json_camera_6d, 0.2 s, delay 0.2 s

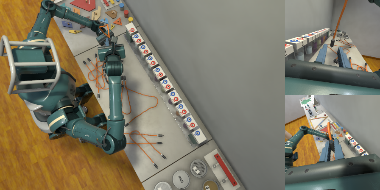R -150 -249 1005, -18 -69 70, 98 -16 9, 12. L -183 -305 1406, 62 74 -25, -78 61 -13, 30. Base. Camera 1429, 4 -29 -96
{"right": {"position": [-0.150, -0.249, 1.005], "rotation": [-0.052, -0.700, -0.712, 0.982, -0.165, 0.090], "gripper": 0.012}, "left": {"position": [-0.183, -0.305, 1.406], "rotation": [-0.056, -0.278, -0.959, -0.784, 0.607, -0.130], "gripper": 0.030}, "base": [0.000, 0.000, 0.000]}

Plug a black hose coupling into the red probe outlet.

{"right": {"position": [-0.150, -0.249, 1.005], "rotation": [-0.052, -0.699, -0.713, 0.982, -0.165, 0.090], "gripper": 0.000}, "left": {"position": [-0.179, -0.300, 1.404], "rotation": [-0.055, -0.277, -0.959, -0.783, 0.608, -0.131], "gripper": 0.030}, "base": [0.000, 0.000, 0.000]}
